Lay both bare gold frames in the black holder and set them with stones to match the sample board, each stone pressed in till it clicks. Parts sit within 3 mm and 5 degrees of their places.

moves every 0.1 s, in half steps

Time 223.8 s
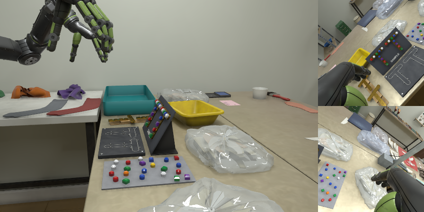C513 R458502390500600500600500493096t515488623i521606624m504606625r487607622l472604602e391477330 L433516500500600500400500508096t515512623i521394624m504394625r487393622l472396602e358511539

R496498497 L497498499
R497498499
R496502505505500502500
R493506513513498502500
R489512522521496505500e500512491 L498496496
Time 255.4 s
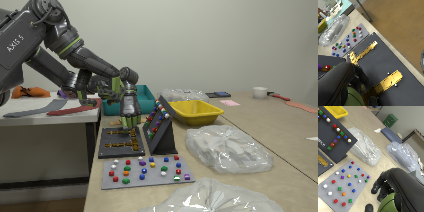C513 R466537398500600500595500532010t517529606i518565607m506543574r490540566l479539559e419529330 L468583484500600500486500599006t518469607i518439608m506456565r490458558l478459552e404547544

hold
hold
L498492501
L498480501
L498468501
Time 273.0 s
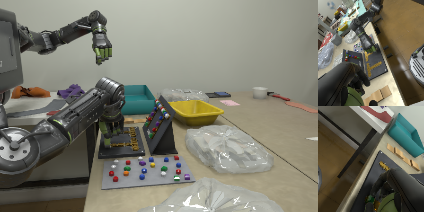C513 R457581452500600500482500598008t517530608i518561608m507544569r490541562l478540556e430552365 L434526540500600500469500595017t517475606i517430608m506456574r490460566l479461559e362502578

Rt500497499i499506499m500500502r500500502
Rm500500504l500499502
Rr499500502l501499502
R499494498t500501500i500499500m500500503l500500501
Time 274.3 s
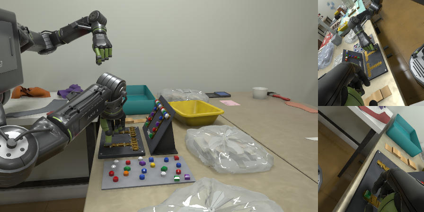C513 R458578449500600500482500598010t517529606i517565607m507543574r490540566l478539559e430550363 L434526540499600500469500595017t517475606i517430608m506456574r490460566l479461559e362502578

R501510493
R500524496
R498532496
R499532494 L499498498
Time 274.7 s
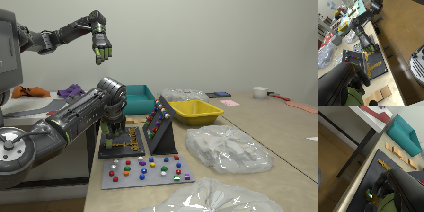C513 R459581449500600502482498598010t517529606i518563603m507543574r490540566l478539559e429551362 L433526540500600500468500595017t517475606i517430608m506456574r490460566l479461559e362502578

Ri499502505
hold
Ri499503507
R499518489i498504508
R499494489i498505509
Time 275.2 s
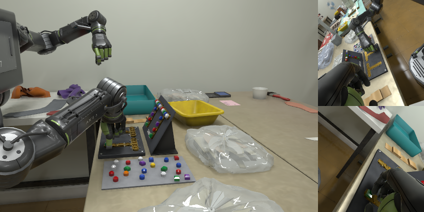C513 R458580449500600502482498598010t517529606i518564605m507543574r490540566l478539559e429551362 L433526540500600500469500595017t517475606i517430608m506456574r490460566l479461559e362502578

R501470488496496500500i498506509
R515466476497486499500
R530476459499474498500i500500499
R545492435500468500500i501497496
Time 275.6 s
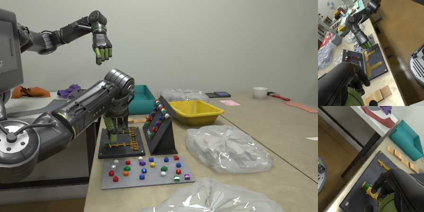C513 R463575442500600500469500595012t517529606i517568611m507543574r490540566l478539559e433547361 L434526540500600500469500595017t517475606i517430608m506456574r490460566l479461559e362502578

R555502421500468500500
R555508421500468500500
R545512432500468500500
R533514451500468500500
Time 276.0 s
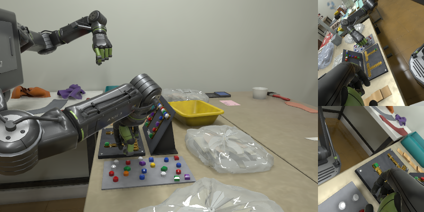C513 R474578427500600501447499585011t517529606i517566608m507543574r490540566l478539559e436542358 L434526540499600500469500595017t517475606i517430608m506456574r490460566l479461559e362502578

R520514469500470500500
R510508485499480498500
hold
hold
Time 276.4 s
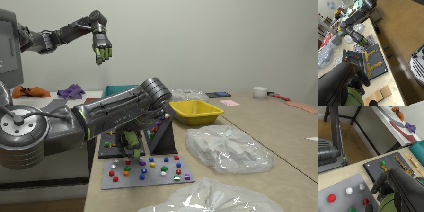C513 R476579424500600501438499578011t517529606i517566608m507543574r490540566l478539559e438540360 L434526540499600500468500595017t517475606i517430608m506456574r490460566l479461559e362502578

hold
R500514500
R500526500
R500524500
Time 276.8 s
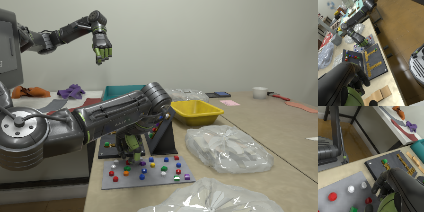C513 R476583425500600500438500578011t517529606i517566608m507543574r490540566l478539559e438541360 L434526540499600500469500595017t517475606i517430608m506456574r490460566l479461559e362502578

R499514498
hold
hold
hold
Rt500504500i501494500
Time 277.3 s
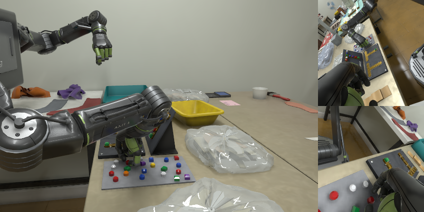C513 R476584425500600500438500578011t517529606i517566608m507543574r490540566l478539559e438542361 L434526540500600500469500595017t517475606i517430608m506456574r490460566l479461559e362502578

hold
Ri500494500
Rt500502500i500494500
Rt500502500i501494500
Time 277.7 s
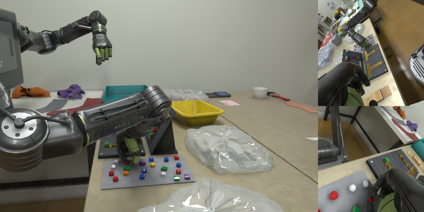C513 R476584425500600500438500578003t517533607i518558609m507543574r490540566l478539559e438542361 L434526540499600500469500595017t517475606i517430608m506456574r490460566l479461559e362502578

Rt500498500i500499499
R499500498t500500499i500499498m500500498r500500498l501500499
Rm500500497r500500497l501500498
Rt501503499i501497499m500500497l501500497
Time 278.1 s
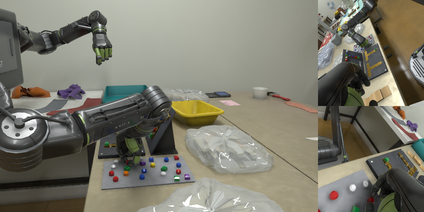C513 R476584425500600500438500578003t517532606i518557608m507544573r490540564l479539558e438542361 L434526540499600500469500595017t517475606i517430608m506456574r490460566l479461559e362502578

Rm500500497r500501498
R499490498r500501498
R499476498i500497499l500501499
R494466506500506500500
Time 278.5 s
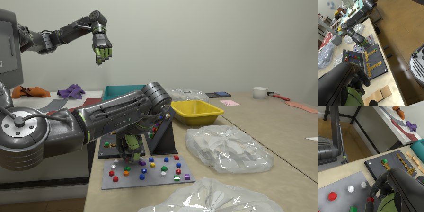C513 R476581425500600500438500579002t518533606i519558609m507544570r490541562l479540556e438541360 L434526540499600500469500595017t517475606i517430608m506456574r490460566l479461559e362502578

R487466518500516500500
R477470537500524500500
R468472558500526500500
R462480573501526502500
